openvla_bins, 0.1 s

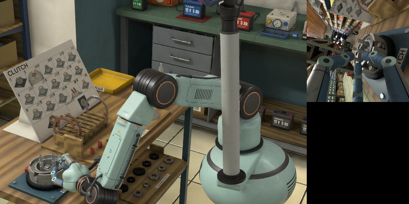R -300 208 1654, -60 -25 76, 0 95 32, 18, tips 0 -17 147, 15 9 147, -15 9 147. Base. Camera 1049, 3 -89 -46

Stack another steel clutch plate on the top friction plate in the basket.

127 120 134 116 135 130 30 128 128 128 128 128 128 128 128 128 128 128 128
